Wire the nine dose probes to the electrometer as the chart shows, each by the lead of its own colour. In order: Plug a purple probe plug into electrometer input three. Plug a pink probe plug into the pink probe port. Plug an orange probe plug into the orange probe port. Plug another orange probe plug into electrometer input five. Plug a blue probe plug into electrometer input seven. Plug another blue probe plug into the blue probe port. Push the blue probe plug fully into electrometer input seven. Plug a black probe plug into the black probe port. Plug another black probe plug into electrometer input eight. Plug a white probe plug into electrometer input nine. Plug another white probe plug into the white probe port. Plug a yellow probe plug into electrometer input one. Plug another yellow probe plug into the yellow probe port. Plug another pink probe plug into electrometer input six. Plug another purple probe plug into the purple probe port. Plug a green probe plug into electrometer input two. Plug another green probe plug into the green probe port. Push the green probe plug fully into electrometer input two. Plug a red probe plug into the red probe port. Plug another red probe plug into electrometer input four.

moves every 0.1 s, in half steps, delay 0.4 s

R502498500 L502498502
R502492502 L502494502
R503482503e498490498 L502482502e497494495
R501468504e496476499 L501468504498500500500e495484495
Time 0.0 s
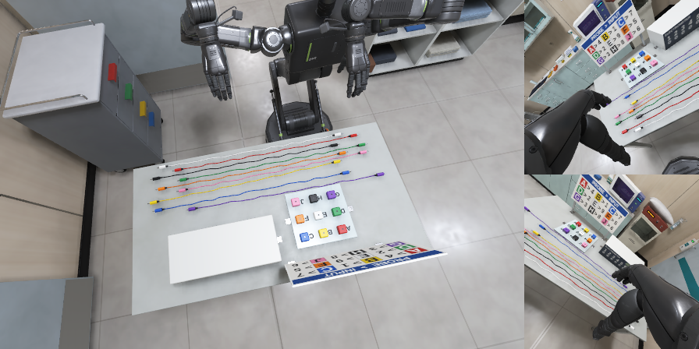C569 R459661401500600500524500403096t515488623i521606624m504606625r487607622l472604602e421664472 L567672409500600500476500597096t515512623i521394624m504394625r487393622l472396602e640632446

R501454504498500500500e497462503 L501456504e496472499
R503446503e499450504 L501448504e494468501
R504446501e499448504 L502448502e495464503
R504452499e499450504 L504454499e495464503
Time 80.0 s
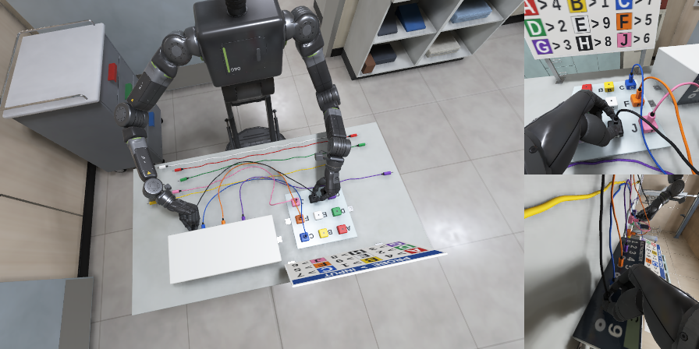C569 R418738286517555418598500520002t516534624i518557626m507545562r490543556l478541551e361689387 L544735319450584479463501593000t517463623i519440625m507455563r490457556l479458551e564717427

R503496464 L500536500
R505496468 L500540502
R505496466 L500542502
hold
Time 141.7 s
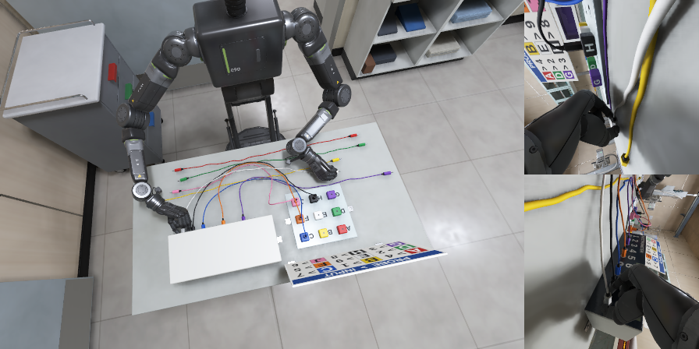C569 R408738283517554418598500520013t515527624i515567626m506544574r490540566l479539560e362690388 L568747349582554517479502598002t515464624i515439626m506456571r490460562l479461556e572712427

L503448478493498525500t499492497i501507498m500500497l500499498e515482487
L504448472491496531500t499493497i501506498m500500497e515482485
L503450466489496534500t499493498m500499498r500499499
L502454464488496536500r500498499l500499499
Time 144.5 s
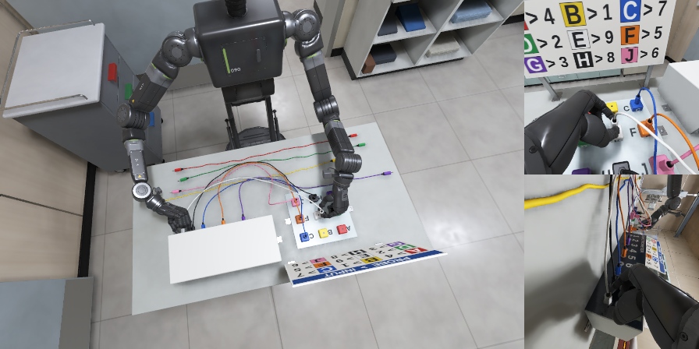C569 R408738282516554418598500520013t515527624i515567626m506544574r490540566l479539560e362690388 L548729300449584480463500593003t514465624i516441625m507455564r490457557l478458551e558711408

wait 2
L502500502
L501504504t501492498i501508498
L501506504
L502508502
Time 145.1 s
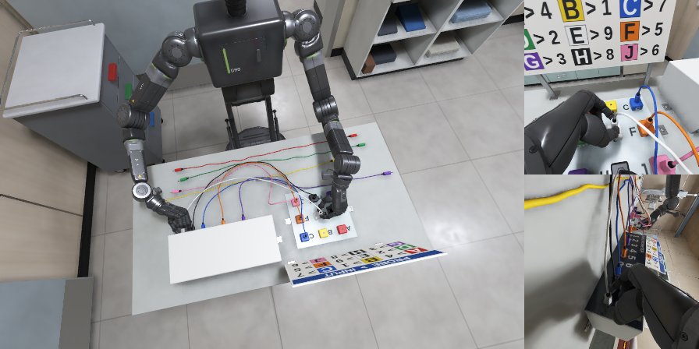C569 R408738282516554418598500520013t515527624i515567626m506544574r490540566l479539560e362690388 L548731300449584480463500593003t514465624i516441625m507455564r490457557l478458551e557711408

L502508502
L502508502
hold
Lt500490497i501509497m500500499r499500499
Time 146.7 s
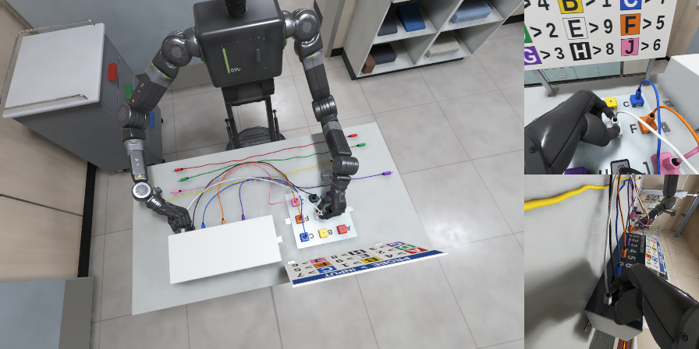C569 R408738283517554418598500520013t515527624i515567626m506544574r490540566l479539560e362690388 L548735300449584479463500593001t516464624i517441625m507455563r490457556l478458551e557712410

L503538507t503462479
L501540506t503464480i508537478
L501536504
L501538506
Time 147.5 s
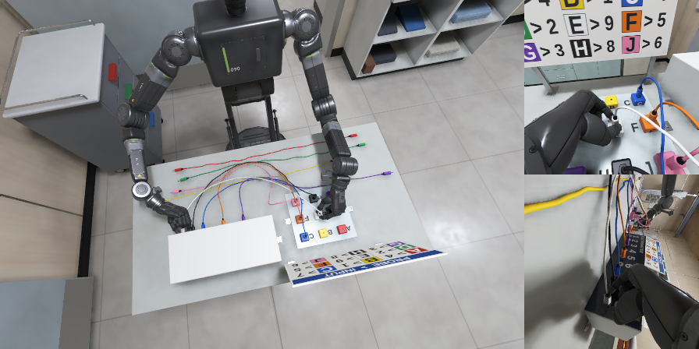C569 R408738283517554418598500520013t515527624i515567626m506544574r490540566l479539560e362690388 L548738301449583478463502593000t521463623i516442625m507455563r490457556l478458551e557713410

R505500497e495492497 Lt498470485i506532483
Re489478492 Lt498475489i505527487
Re486468489 Lt497479491i504523490
Re486464487 Lt496481493i503521492
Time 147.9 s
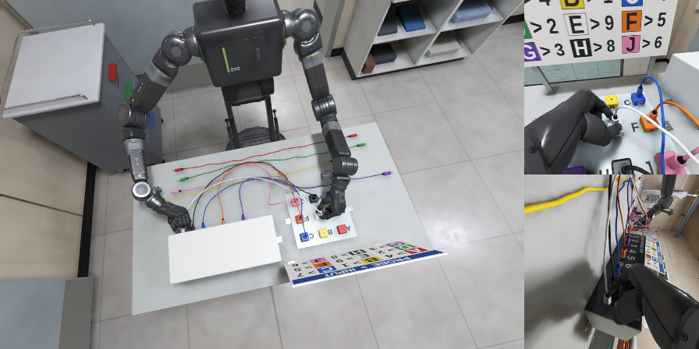C569 R408738283517554418598500520013t515527624i515567626m506544574r490540566l479539560e362690388 L548738301449583477463503593000t521463623i516442625m507455563r490457556l478458551e557713411

Re489466485 Lt496483494i503519493
Re491468486 Lt496484495i502517494
Re493470486 Lt496484495i502516494
Re495470487 Lt496484495i501514495
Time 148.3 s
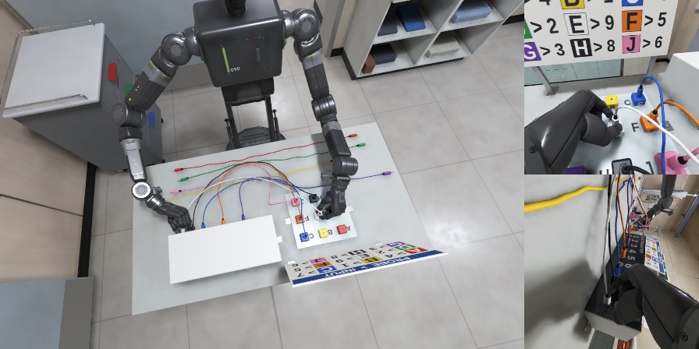C569 R408738283516554418598500520013t515527624i515567626m506544574r490540566l479539560e360686386 L548738301449583477463503593000t521463623i517442625m507455563r490457556l478458551e557713411

Re497470485 Lt497485495
Re497472485
Re499474485 Li501513495
Re499474485
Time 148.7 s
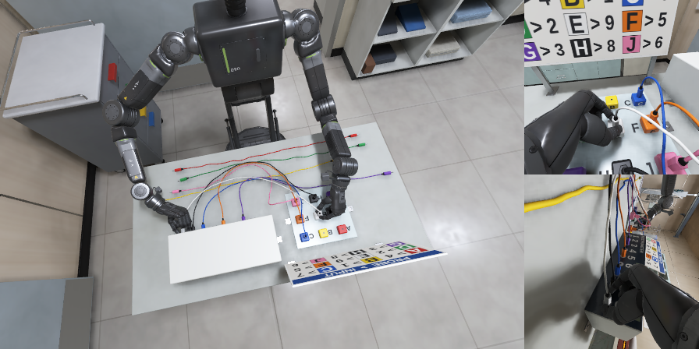C569 R408738283516554418598500520013t515527624i515567626m506544574r490540566l479539560e358679383 L548738300449583477463503593002t520466624i517443625m507455563r490457556l478458551e557713410

R502498498 L497526505t498491497i501508497
R502500502 L495504505t500498500i501501500
R501498506e495492503 L495488503t500501500i500499500
R499498512 L494482501t500502500
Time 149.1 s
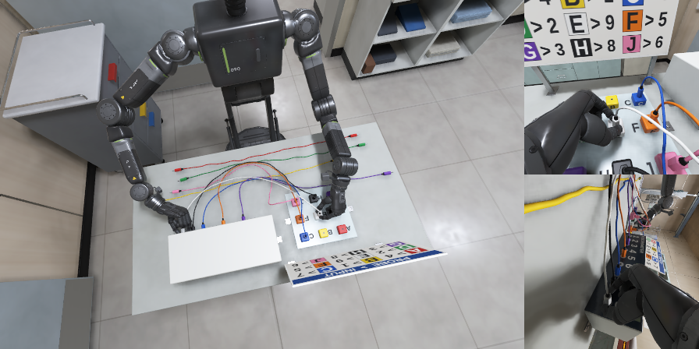C569 R408738283516554418598500520013t515527624i515567626m506544574r490540566l479539560e357673380 L548738300449583477463503593002t520466624i517443625m507455563r490457556l478458551e557713410

R498494518 L500476502t501503500i500500499
R497484524 L511474508t501503500i501499500
R497474526500502500500 L524472513501500496500t499505500i500495500m500501503r500502502l500501502
R496468528500510500500 L531468517502502488500t497504500i499494500m500500506r500501503l501502503
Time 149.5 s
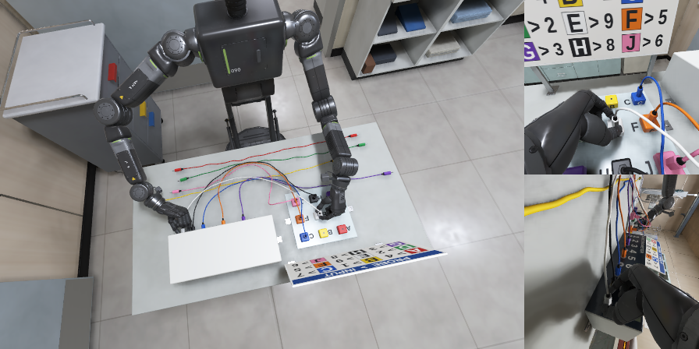C569 R408738283516554418598500520013t515527624i515567626m506544574r490540566l479539560e357671380 L548737300449584480463500593004t520466625i517440625m507455563r490457556l478458551e557713410

R496466530500520500500 L534464522506502481500t496503500i498495500m500500506r500502507l501502506
R495466532500530500500 L533462527508502473500i498498500m500500506l500500504
R493468533500534500500 L532462533511504468500t498501500m500501505r500501503l500500503
R489470534500536500500 L529466539511504466500r500500502l500500502
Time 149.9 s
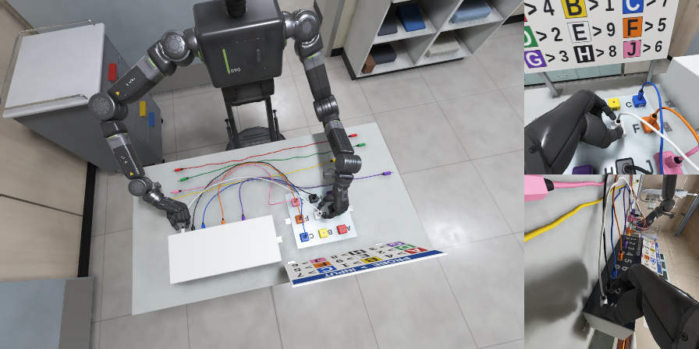C569 R407736287516555418598500519013t515527624i515567626m506544574r490540566l479539560e353668383 L550733301450584480463500593008t520470624i517438625m507455563r490457557l478458552e558712410

R485472534500536500500 L526470542511504466500t499500500m499500502r500500502
R483474533500536500500 L523476546511504466500t499500500m499500502
R479476530500536500500 L520480549510504463500r500500502l501500501
R476478526498536502500 L516486550510504463500
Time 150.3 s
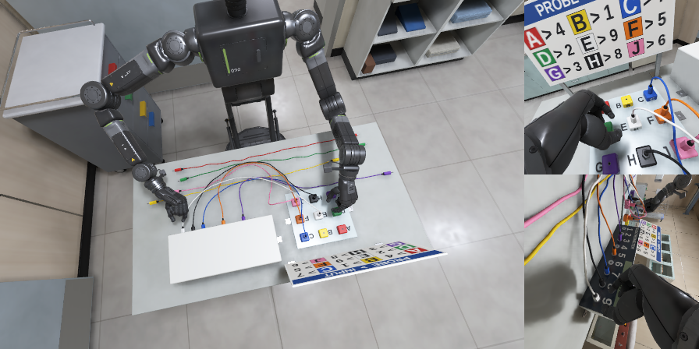C569 R405728294497555416600500496013t515527624i515567626m506544574r490540566l479539560e347663391 L558725308470594487465502594013t516472624i515433625m507456572r490459563l478460557e564709410

R473482523498538502500 L514490552512504464500e527490518
R473486523500538500500 L512494551511502466500e527490518
R471488522500536500500 L510496551511502466500
R469490522500536500500 L507498553511504466500
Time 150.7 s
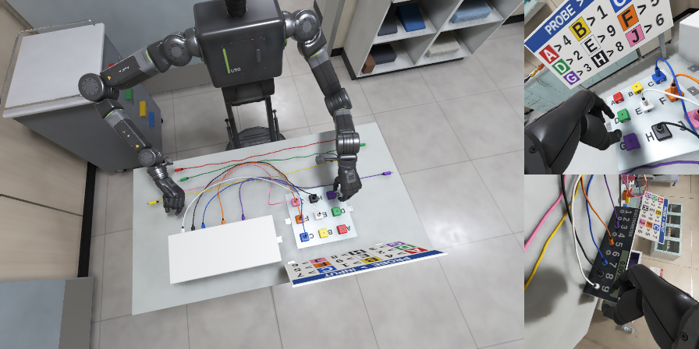C569 R400724300477555420596500473013t515527624i515567626m506544574r490540566l479539560e343663399 L563721317492600494468504595013t515473624i515433625m506457574r490459565l478460559e570707413

R467494520500538500500 L507500553511504466500
R468496518500538502500 L507504553511504466500
R468498516500536502500 L507506553513504466500
R465500513500536500500e506522499 L507508555514502464500
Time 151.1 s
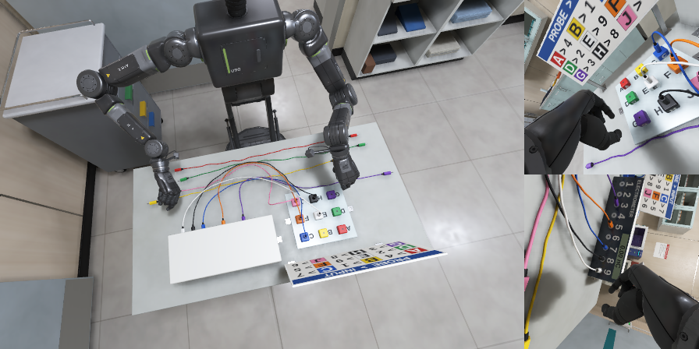C569 R392721306454555430583500445013t515527624i515567626m506544574r490540566l479539560e342661402 L567719329522597502471504596013t515473624i515433625m506457574r490459566l479460559e576705417

R463502513500536500500 L505510554512502464500
R463506513500538500500 L505512556511504466500
R463510513500538502500 L504518558511504466500
R463512511500536502500 L505520556511502466500
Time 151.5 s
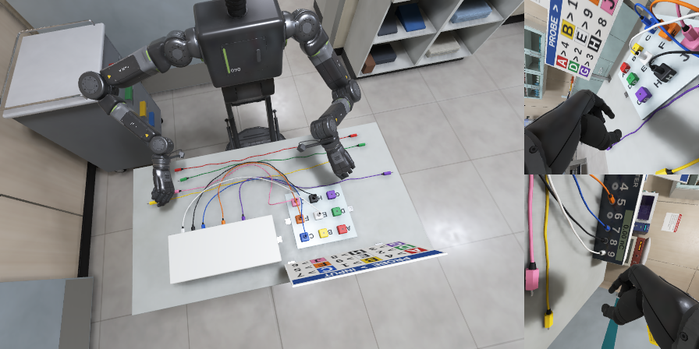C569 R384720310437554445565500424013t515527624i515567626m506544574r490540566l479539560e343663402 L569719341547588509475503597013t515473624i515433625m506457574r490459566l479460559e579705422

R465516509500534500500 L503524552511502468500
R470518506502530500500 L503524544508502471500
R481520504502522500500 L501524533507502477500
R489518502500514502500 L502524521505502487500
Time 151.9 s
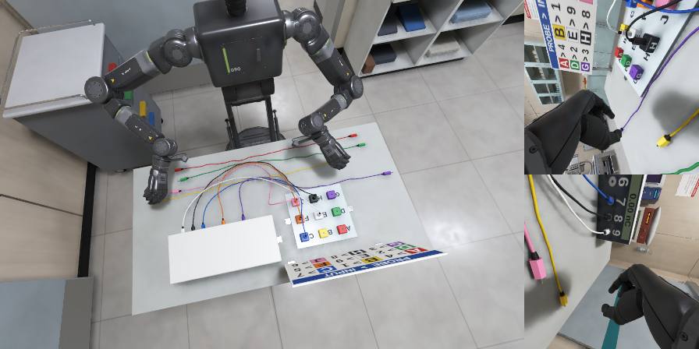C569 R376722313425555462545500411013t515527624i515567626m506544574r490540566l479539560e344668401 L571721352566574513478502598013t515473624i515433625m506457574r490459566l479460559e582704428

R496516501 L502520511504500493500
R498508500500502500500 L501510504
L502502500500500500500
hold
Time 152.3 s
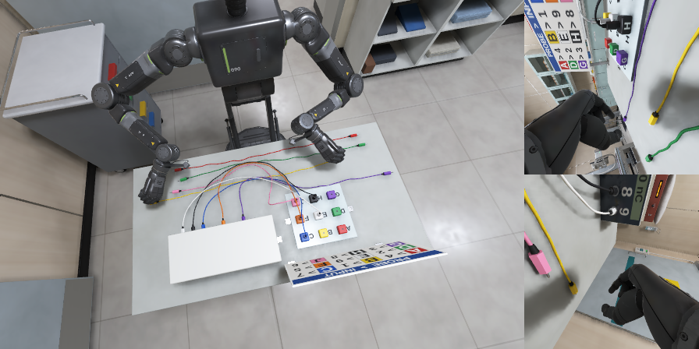C569 R370726316419555479525500403013t515527624i515567626m506544574r490540566l479539560e347674399 L571726361581557516480501598013t515473624i515433625m506457574r490459566l479460559e583705432

L502498500
hold
hold
R502498498
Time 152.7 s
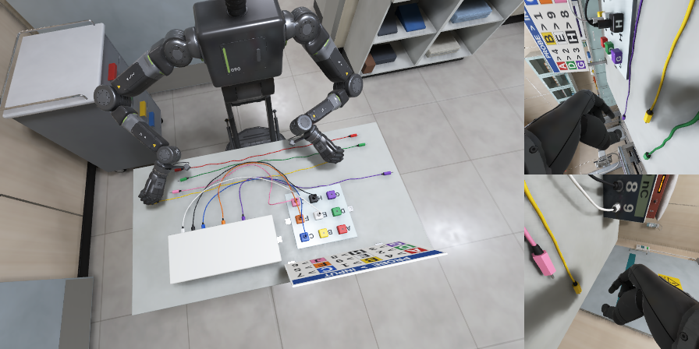C569 R369728316418555482522500402013t515527624i515567626m506544574r490540566l479539560e348676399 L572728363582554516480500598013t515473624i515433625m506457574r490459566l479460559e583706433

hold
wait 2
R502514500 L500516502500498500500
R502532500 L499532506500496500500
R500548500 L498548508500494500500
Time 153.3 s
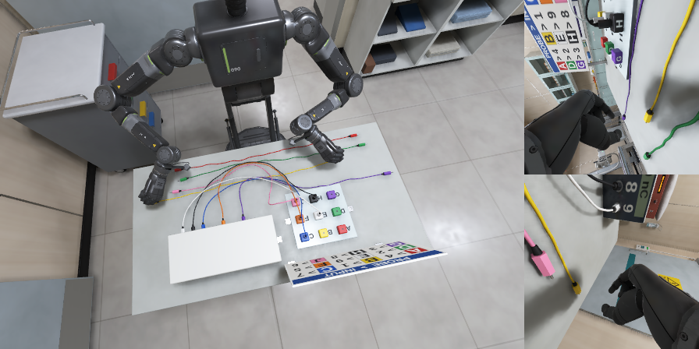C569 R369728315418555482522500402013t515527624i515567626m506544574r490540566l479539560e348676399 L572728363582554516480500598013t515473624i515433625m506457574r490459566l479460559e583705433

R500554500 L498556508500494500500e489514506
R502552500 L499554506500496500500
R504546501 L502548502
R502534500 L502538502500498502500
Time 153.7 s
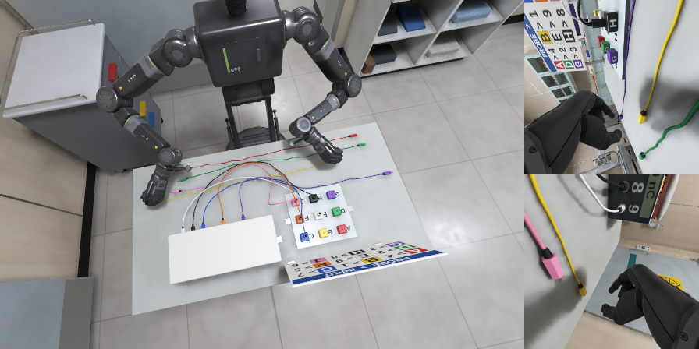C569 R369732316418555482522500402013t515527624i515567626m506544574r490540566l479539560e349678399 L571732363582554518479500598013t515473624i515433625m506457574r490459566l479460559e582707434

R502526500t500502500i501496500 L500528502t500497500i500502500
R502518500t500505500i501493500 L500518500t500495500i500504500
R500512500 L502512500t500495500
R500506500t500504500i501493500 L502508500t500495500i500504500
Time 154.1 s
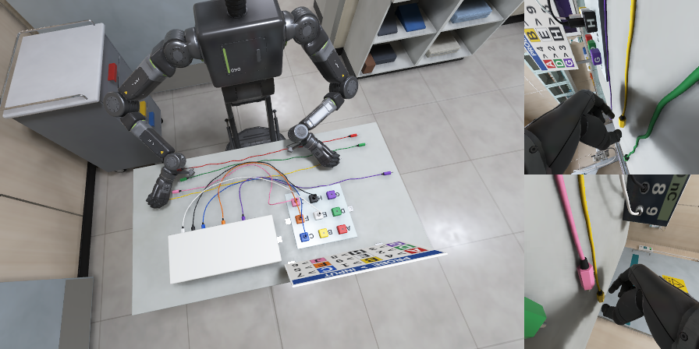C569 R369744315418555482522500402013t515527624i515567626m506544574r490540566l479539560e351684399 L571744365582554521476500597013t515473624i515433625m506457574r490459566l479460559e579709435

R502506502t500504500i501493500 L502508500t501495500i501505500
Rt500504500i501492499 Lt501495500
R500508502t500501500i501494499 L502510500t501495500i501506500
Rt501506498i502489496m500500499r500501499l500501499 Li501507500
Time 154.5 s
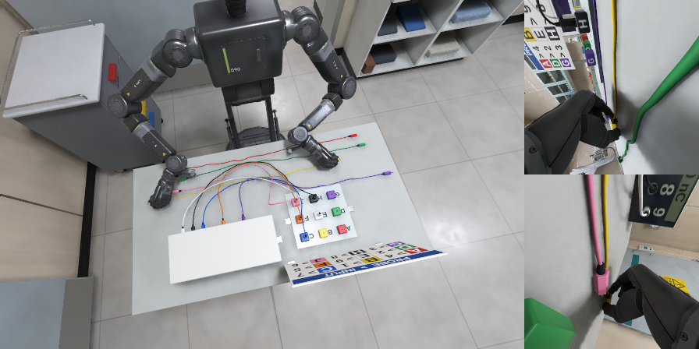C569 R369747315418554481522500402007t515531624i515562626m506544574r490540566l479539560e353686399 L571747365581554521475501597008t514469625i515436625m506457574r490459566l479460559e578711436

R500508502t502511496i503484494m500500497r500500497l500500497 Lt502495498i501506498
Rt502514495i503482493l501500497 Lt502489496i502511496m500500497r500500497l500500498
Rm500500497r500500497l501500497 Lt503485494i503516493
Ri503482494m500500497r500500497l501501497 Lt502486495i503516494r500500497l501500497
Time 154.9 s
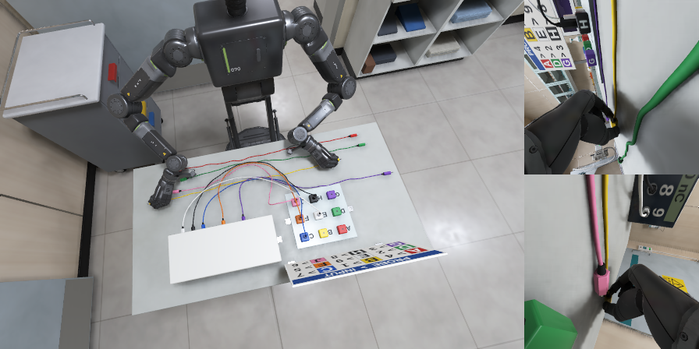C569 R369747315418554481522499403005t514532625i515560627m506544574r490540566l479539560e353687399 L571747364582554520475502597003t514465625i515438626m506457574r490459566l479460559e578711436

Rm500500497r500500497 Lm500500497r500500497
R502506502t501514495i503481493m500500497r500500497l500500498 L501508504t502486495i503517494m500500497l501499498
R505494503t502515495i504480492m500500497r500500497l500500498e497490493 L502496500i503518494m500500497r500500497l500500498
R515482505m500500497l500500498 L501482494504500503500m500500497l500500498
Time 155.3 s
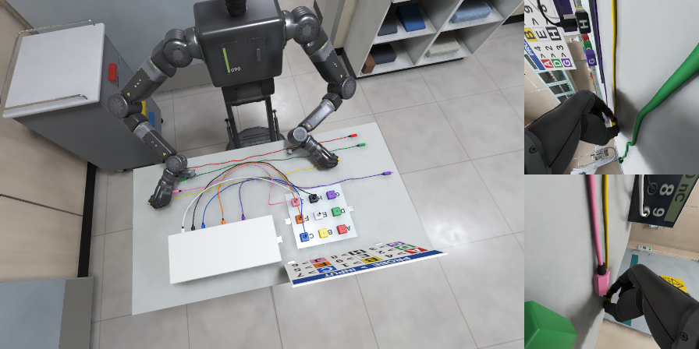C569 R369747315418554481522499403003t515534624i516559626m506544571r490540563l479539556e353687399 L571747364582554520475502597001t514463624i515438626m506456572r490459563l478460557e578711436

R534464505500492500500t501513496i503484494m500500497r500501498l500501498 L504460480498500510500t502485495i503518494m500500497r500499497l500500498
R556456506500482500500t500509498i500490497m500500497l500501498 L505448466494498517500t500489497i502512497m500500497l500499498
R576458510500474500500t499507498i499492497m500500497 L504444452492498527500t499493498i501507498m500500497r500499497l500499498
R592464511500468500500t500508498r499502499l500501499 L503446439491498533500m500500497r500499498e507484467
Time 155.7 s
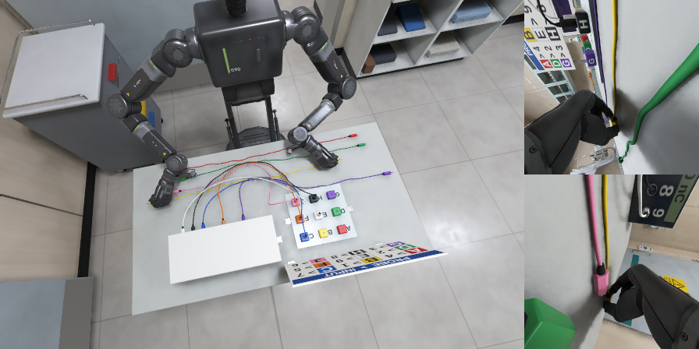C569 R369747316418554481522500402002t516534624i517558626m506544568r490540559l479540553e353686399 L571747364581554521475500597001t515463624i515439625m506456569r490459560l479460555e578711436

R600468511500464500500l500501500 L504452433488498536500m500499498l500499499e505484464
R602474511500464500500 L504458433488498536500
R602480511500462500500 L502462433488498536500
R600484511500462500500 L500464433486498536500
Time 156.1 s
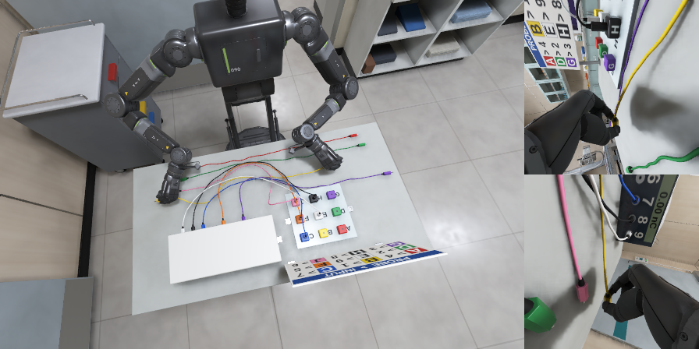C569 R383738317422555469536500407003t516533624i516557626m506544564r490541557l479541551e352684398 L571737356572567519474501597002t516465625i516440626m506456565r490458557l478459552e579709432

R594486510500462500500t500510497 L499470434486498536500
R596488508500462500500t499509498i501492498e516510483 L500472433486498536500
R594490508500462500500m500500501 L500474433487498534500t499491497i501508497
R595492506500462500500t500509497i502491497 L496478434489498534500t500490497i502510497r500499500
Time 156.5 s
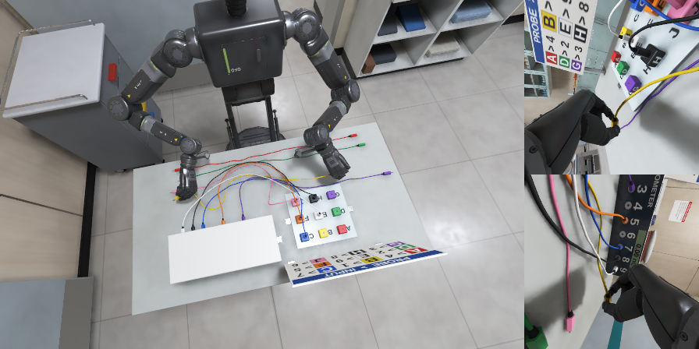C569 R402734318432555452558500418004t516532624i516557626m506544563r490542557l478542551e354686397 L570729343554583514472501596002t515464624i515439625m506455564r490458557l478458551e579706424

R595496506500462500500t501511496i502489496m500501500 L494482433488498536500t500491498i502508498m500500499r500499499
R591496503500462500500t501509497i502491497r500501499 L494484433486498536500t501490497i502510498
R591498503500462500500t501511497i501490497 L494484433486496536500t501488496i501511497
R596498502500462498500t501513496i501488496m500500499 L490486432486496536500t501486495i501513495
